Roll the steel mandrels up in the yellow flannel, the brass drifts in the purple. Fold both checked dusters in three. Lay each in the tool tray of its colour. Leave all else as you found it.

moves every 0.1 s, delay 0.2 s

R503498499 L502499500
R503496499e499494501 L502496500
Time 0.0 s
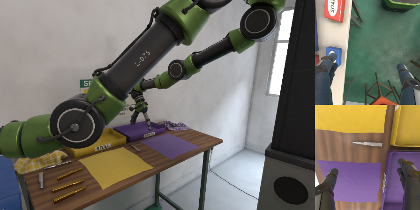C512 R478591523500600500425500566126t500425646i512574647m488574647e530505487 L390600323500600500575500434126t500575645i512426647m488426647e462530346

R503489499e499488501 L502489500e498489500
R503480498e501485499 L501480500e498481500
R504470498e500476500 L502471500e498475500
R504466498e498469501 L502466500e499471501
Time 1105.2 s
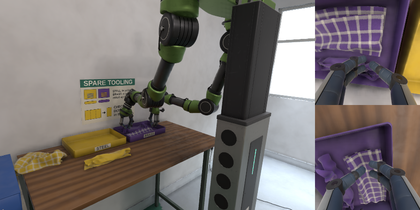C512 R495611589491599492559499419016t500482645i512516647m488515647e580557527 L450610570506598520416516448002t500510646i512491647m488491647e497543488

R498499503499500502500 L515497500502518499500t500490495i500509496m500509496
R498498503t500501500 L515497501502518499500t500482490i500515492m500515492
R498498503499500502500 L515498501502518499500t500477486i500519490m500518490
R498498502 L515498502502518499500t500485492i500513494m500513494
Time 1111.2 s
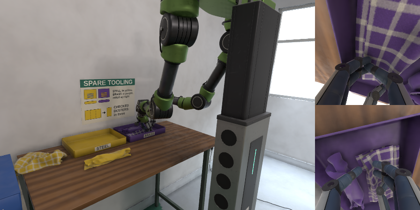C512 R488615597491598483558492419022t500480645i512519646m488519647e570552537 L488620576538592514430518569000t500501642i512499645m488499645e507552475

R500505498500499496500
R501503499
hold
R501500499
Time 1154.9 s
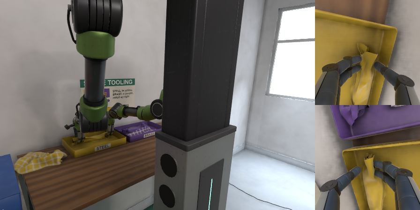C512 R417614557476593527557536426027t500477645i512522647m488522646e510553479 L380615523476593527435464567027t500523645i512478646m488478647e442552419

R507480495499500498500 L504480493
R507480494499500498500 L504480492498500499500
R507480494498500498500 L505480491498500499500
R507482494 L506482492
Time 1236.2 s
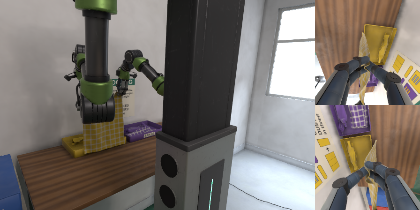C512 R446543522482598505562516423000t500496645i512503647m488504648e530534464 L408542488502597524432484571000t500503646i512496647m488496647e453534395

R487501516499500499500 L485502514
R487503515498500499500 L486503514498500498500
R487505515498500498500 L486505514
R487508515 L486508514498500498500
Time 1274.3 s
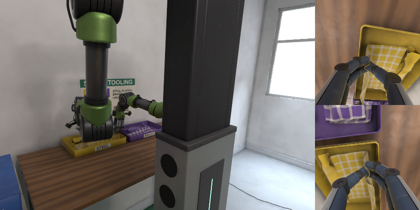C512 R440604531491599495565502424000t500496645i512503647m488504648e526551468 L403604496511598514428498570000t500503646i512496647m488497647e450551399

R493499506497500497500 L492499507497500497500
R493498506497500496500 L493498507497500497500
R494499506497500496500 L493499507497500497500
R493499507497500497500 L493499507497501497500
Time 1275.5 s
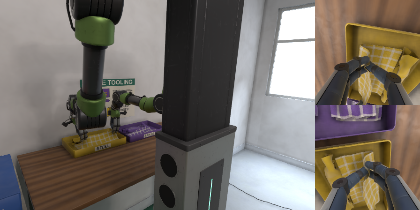C512 R433607538501599484564487425000t500496645i512503647m488503648e512545480 L395607503521598503430513570000t500503646i512496647m488497647e441546414

hold
hold
hold
hold
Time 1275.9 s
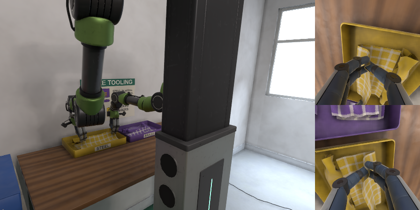C512 R432608539502599483564486424000t500495645i512503647m488503648e510544481 L395608504522597502430514570000t500503646i512496647m488497647e439545416

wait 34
R499501500 L499501500
R498502502499500499500 L498502502499500499500
R496504504 L496504504
R494505506498500499500 L494505506498500498500
R493506507498500498500 L492506507
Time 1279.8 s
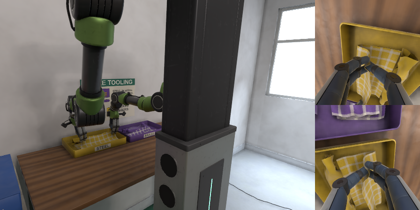C512 R432609539502598483564485424000t500495645i512503647m488503648e509543482 L394609504522597502430515570000t500503646i512496647m488497647e439544417

R492506507498500498500 L492507507498500498500
R493507507498500498500 L492507507
R493507507 L493507507498500498500
R493507507499500499500 L493507508
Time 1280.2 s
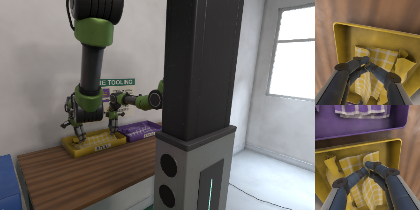C512 R429611542504598481563482425000t500495645i512503647m488503648e505540486 L392611507524597500430518569000t500503646i512496647m488497647e435541422

R493507507498500499500 L493507507498500498500
R492507507 L492507508
R493507507498500499500 L492507507499500499500
R493507506499500499500 L494507506499500499500
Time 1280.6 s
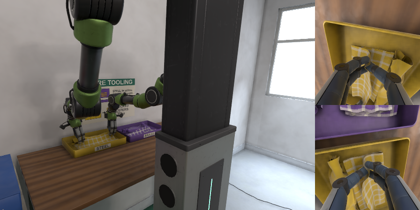C512 R427614545506597478563480425000t500495645i512503647m488503648e500537490 L389614510526596498431521569000t500503646i512496647m488497647e432538427

R495506505499500499500 L495505505499500499500
R497504503 L496504503
R498502503500500499500 L497502502
R499501501
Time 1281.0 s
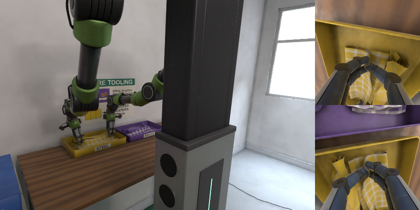C512 R425616547507597477563478425000t500495645i512503647m488503648e496533494 L387616512528596496431522569000t500503646i512496647m488497647e429534431

L500500500
hold
hold
hold
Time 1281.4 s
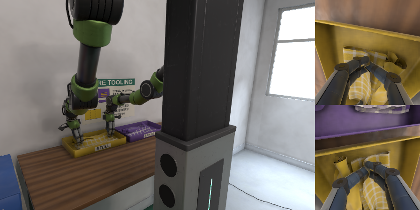C512 R424617547508597477562477425000t500495645i512503647m488503648e495531495 L387617512528596496431523569000t500503646i512496647m488497647e428533432

Rm500478488 Lt500475484i500520489
R501498500t500517490i500489493m500486492 L500498500t500484490i500512493m500512493
R500498500t500499497i500504498m500503497 Lt500502497i500498498m500497498
Rt500487500i500513500m500512499 Lt500514500i500487500m500487500
R500498500t500485501i500515501m500514500 L500498500t500517500i500485500m500486500
R500498500t500486501i500513501m500513500 Lt500515501i500487501m500487501
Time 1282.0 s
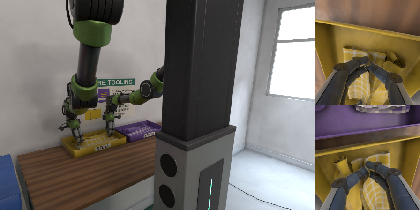C512 R424617548508597477562477425004t500489644i512510646m488510646e494531495 L386617513528596496431523569004t500511645i512490646m488490646e428533432

R500498500t500494500i500506500m500506500 L500498500t500506500i500495500m500494500
R500498500t500499500i500501500 L500498500m500499500
R500497500 L499498500t500499500i500501500
R500497500
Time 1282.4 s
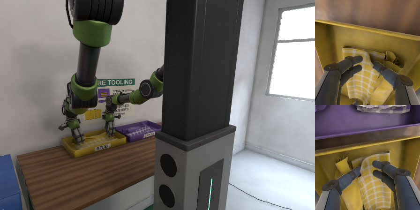C512 R424617548508597477563477425021t500480645i512519646m488518646e494530495 L386616513528596496431523569022t500520645i512481646m488481646e427532433

R500498500
hold
L501498499
hold
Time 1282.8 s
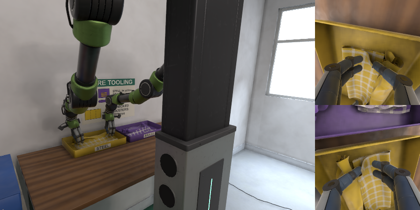C512 R423616548508597477563477425020t500481645i512518646m488518646e494530496 L386616513528596496431523569020t500520645i512482646m488482646e427532433

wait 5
R502498498
hold
hold
hold
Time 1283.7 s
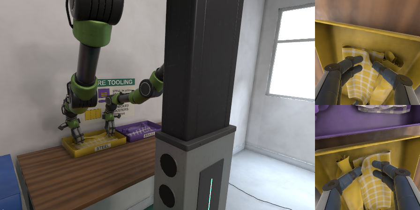C512 R423616548508597477563477425020t500481645i512518646m488518646e494530495 L386616513528596496431523569020t500520645i512482646m488482646e427532433

hold
R500496501 L499496501
R499494502500500501500 L498494502
R498489503501501502500 L497489502501501501500
R498486502502501502500 L498486502502501502500
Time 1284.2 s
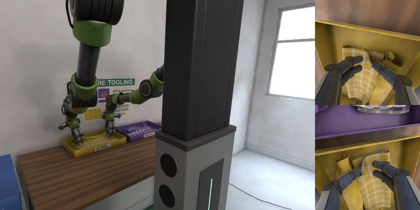C512 R423616548508597477563477425020t500481645i512518646m488518646e494530495 L385616513528596496431523569020t500520645i512482646m488482646e427532433

R499483501503500502500 L499483501503501502500
R500481499503500502500 L500482500503500503500
R501481499503500503500 L500481499503500503500
R502481499503500503500 L500481498503500503500
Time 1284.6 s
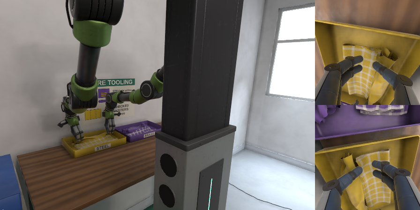C512 R422611549505598479563481425020t500481645i512518646m488518646e496532494 L385611514526597499431519570020t500520645i512482646m488482646e428534431

R503482499503500503500 L500482497503500503500
R504482499503500503500 L501483496503500503500
R506483498504500504500 L502483494504500503500
R507483497504500504500 L503483492504500504500
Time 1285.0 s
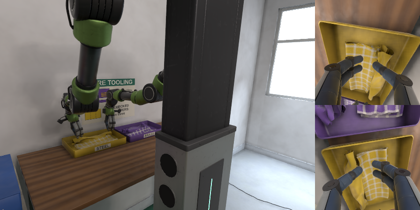C512 R423605549502599483563486424020t500481645i512518646m488518646e500536491 L384605514522598502430514571020t500520645i512482646m488482646e431537428

R509484496504500504500 L504483491504500504500
R510484495504500504500 L504484489504500504500
R512484494504500504500 L505484488504500504500
R513485494504500503500 L505485487504500504500
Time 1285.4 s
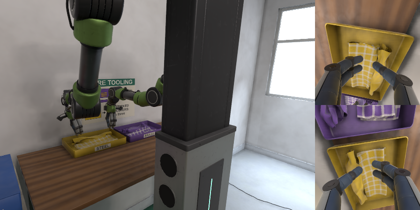C512 R425600549498599487564492423020t500481645i512518646m488518646e505540487 L385600512518598506430508571020t500520645i512482646m488482646e434541422

R513486494503500503500 L505486487503500503500
R512488494503500503500 L505488488503500503500
R510491495 L504491490
R507494496502500502500 L504494492502500502500
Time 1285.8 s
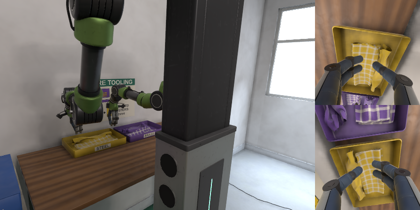C512 R429596547494599491564497423020t500481645i512518646m488518646e510544483 L386596508514598510430503571020t500520645i512482646m488482646e437544417

hold
R502498498
hold
R501499499
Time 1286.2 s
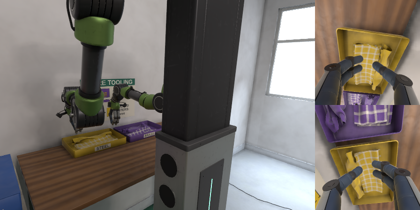C512 R430595546492599493564500423020t500481645i512518646m488518646e512545481 L387595506513598512430500571020t500520645i512482646m488482646e439546414

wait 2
B500497500
B500490500
B500480500
B500469500
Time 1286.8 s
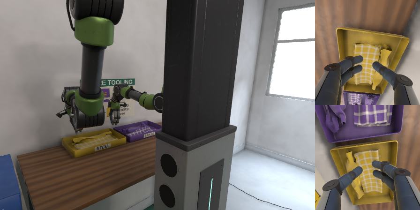C512 R431594547493600493564500423020t500481645i512518646m488518646e513545482 L387595507513598512430500571020t500520645i512482646m488482646e440546415

B500459500
B501450500
B501443501
B501438501
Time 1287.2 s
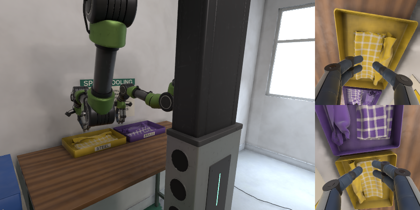C512 R443594557493599493564500423020t500481645i512518646m488518646e525545492 L400595518513598512430500571020t500520645i512482646m488482646e452546426

L500499499 B500435501
B500433500
B500433500
B501435500
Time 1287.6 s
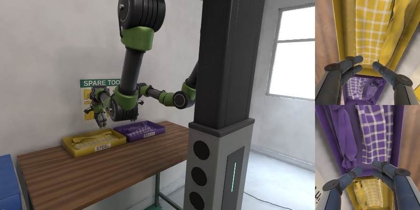C512 R462595575492599493564500423020t500481645i512518646m488518646e545545510 L419595535513598512430500571020t500520645i512482646m488482646e472546443

B501439501
B500445501
B500453500
B500461500
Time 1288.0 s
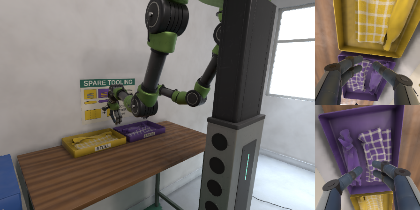C512 R482595593492599493564499423020t500481645i512518646m488518646e564545528 L438595553513599512429500571020t500520645i512482646m488482646e491546461

B500471500
B500481500
hold
hold
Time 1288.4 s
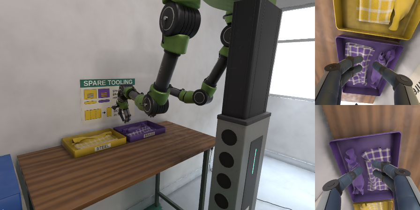C512 R492595602492599493564500423020t500481645i512518646m488518646e573545536 L448594561512599512429500571020t500520645i512482646m488482646e500546469

hold
hold
hold
hold
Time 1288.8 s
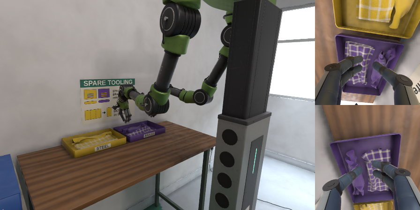C512 R491594601493599493564500423020t500481645i512518646m488518646e573545536 L447595561513598512429500571020t500520645i512482646m488482646e501546469

R502501499498501500500t500504500i500496500m500497500 L506500502500500499500t500497500i500504500m500504500
R501503496497502500500i500495500m500496500 L510502503499500498500t500496500m500505500
R499506493495503500500t500505500m500496500 L516505506499499497500t500496500i500504500
R499508491493503500500t500505500i500495500m500496500 L520508508498499496500t500496500i500504500m500505500
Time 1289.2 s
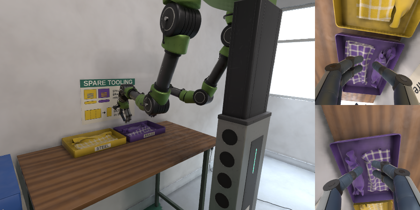C512 R491595601492599491563498423014t500484645i512515646m488516646e573545537 L450595562514598512430502571014t500517645i512485646m488485646e501545470

R499511490492503501500t500505500i500495500m500496500 L523510509498499495500t500496500i500504500m500505500
R499512491492503501500t500505500i500495500m500496500 L524512509498499494500t500496500i500504500m500505500
R499514492492503501500t500505500i500495500m500496500 L523513508498499494500t500496500i500505500m500505500
R499514492492503501500t500505500i500495500m500496500 L521515507499499494500t500496500i500505500m500505500
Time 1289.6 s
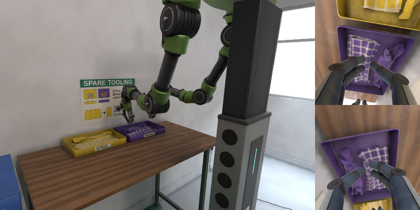C512 R491598598491598484561493421004t500489645i512510647m488512646e573545537 L456598565518598510429506570006t500513645i512489646m488490647e502545472

R499515492493503501500t500504500i500495500m500496500 L519515506499499495500t500496500i500505500m500505500
R499515492493502501500t500503500i500497500m500496500 L517517505499499495500t500496500i500504500m500503500
R499517493494502501500t500501500i500499500m500498500 L515517504499500495500t500498499i500501499m500502499
R499518494494501501500t500506497i500495497m500496498 L514518503500500495500t500491496i500507497m500508497
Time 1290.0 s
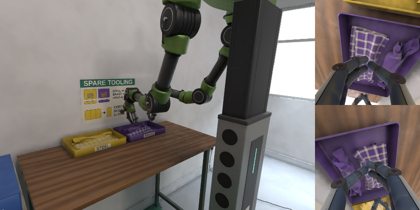C512 R490603596490597476559487420000t500494645i512505647m488507646e572544538 L462603567524597508429512569000t500508645i512494647m488495647e502544473

R499519494495501501500t500515492i500488494m500490495 L513520503500500495500t500483491i500514493m500514493
R499520494495501501500t500522487i500482491m500484492 L511522502500499495500t500478487i500518491m500518490
R499519495t500515492i500487494m500489495 L509522501500499495500t500485492i500512494m500513493
R499517496497500501500t500508497i500492497m500495498 L507520500500499496500t500493496i500506497m500507496
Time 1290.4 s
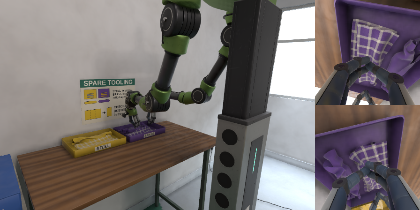C512 R490609594489595470558482420000t500499643i512503646m488504645e571543540 L466609568529595508429516569000t500503643i512498645m488499645e502544475

R499514497498500500500t500501500i500498499m500501500 L505516500500500497500t500499500i500501500m500502500
R499510497498500500500t500498500i500499500m500502501 L504512499500500498500t500503501i500498501m500499501
Rt500499500i500500499
Ri500499499
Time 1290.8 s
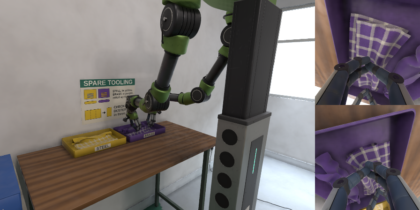C512 R489614593488594468558480421000t500497644i512504646m488505646e570542541 L468615568533594508430519569000t500505644i512497646m488497646e501543476

hold
Ri500499500
Rm500499500
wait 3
R500500499 L500499499
hold
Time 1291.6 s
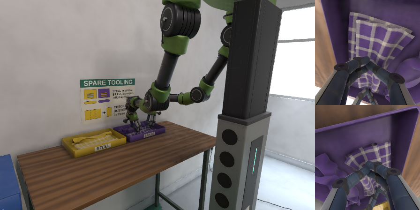C512 R489615593488594467558479421000t500496644i512504646m488505646e570542541 L468616568534594508430520568000t500506644i512497646m488497646e501543476

hold
R500499499 L500500499i500501500
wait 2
L500499499
R501500499
R501502499 L500501499t500499500
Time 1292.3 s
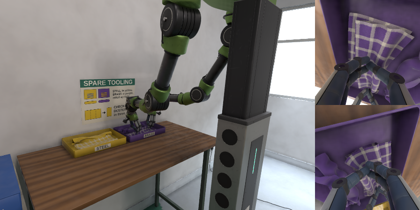C512 R489615593488594467558479421000t500496644i512504646m488505646e570542541 L468616568534594508430520568000t500506644i512497646m488497646e501543476

R501505499 L501503499
R501507499t500504497i500495498m500497498 L501506499m500501499
R501509499t500513492i500488494m500490495 L501507499
R501508499t500521487i500482490m500483491 L501507499
R500507499 L501506498
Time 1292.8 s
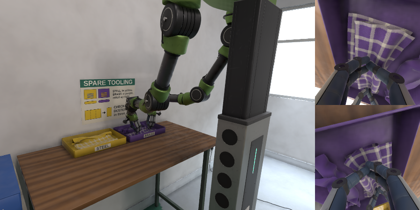C512 R489617593488594467558479421000t500497644i512503646m488504645e569542542 L468618568534594508430520568000t500505644i512497646m488497646e501543477

R501505499t500519489i500483491 L501504498
R500503499
L501501499t500496498i500503498m500504498
Lt500487494i500510495m500511495
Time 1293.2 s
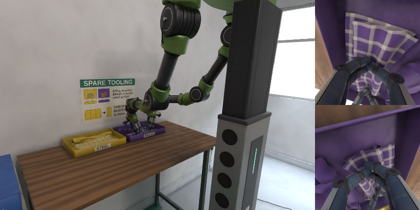C512 R489620593488594467558479421000t500500642i512501645m488503645e569542542 L468620568534594508430520568000t500505644i512497646m488497646e501543477

R501500499 Lt500479488i500516491m500517491
Lt500480488i500516491m500517491
hold
hold
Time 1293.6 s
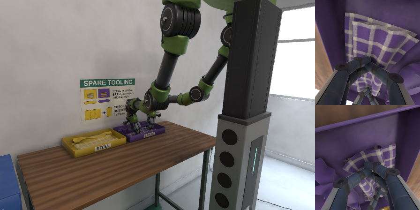C512 R489620593488594467558479421000t500500642i512501645m488503645e569541542 L468620568534594508430520568000t500502643i512499645m488499645e501543477

R501499498
R502499497 L501499498
R503499496
R504499496 L502500497t500485491i500513493m500514492
R504499495 L502499497t500491495i500508496m500508496
